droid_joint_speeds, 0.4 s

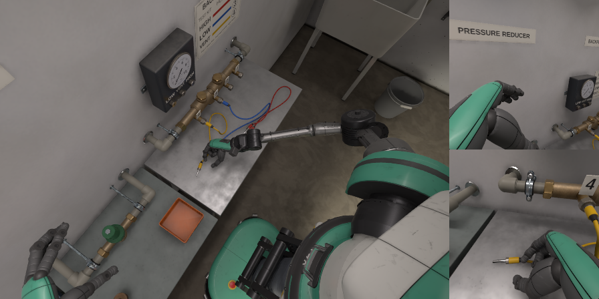R joints 22 54 -55 93 44 -20 58, 468 -187 41, 5 55 -83, 99 -10 -1, 13, tips 15 27 124, 15 66 125, 7 43 74, -9 40 66, -21 40 60. L joints 15 54 13 121 89 -60 26, 458 224 488, 21 -73 -65, -91 9 -40, 96, tips 15 12 123, 21 -106 124, 4 -106 125, -13 -107 122, -28 -104 102. Torso joints 406. Base. Camera 273 119 990, 17 -37 -91, -83 -55 7

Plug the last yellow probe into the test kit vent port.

[0.35, 0.00, -0.39, -0.17, 0.57, 0.12, -0.50, 0.86, 0.000, 0.000, 0.000, 0.000, 0.000, 0.000, 0.000, 0.000, 0.000, 0.000, 0.000, 0.000, 0.000, 0.000, 0.000, 0.00, 0.00, 0.00, 0.00, 0.00, 0.00, 0.00, 0.00, 0.000, 0.000, 0.000, 0.000, 0.000, 0.000, 0.000, 0.000, 0.000, 0.000, 0.000, 0.000, 0.000, 0.000, 0.000, 0.000, 0.000, 0.000, 0.000]
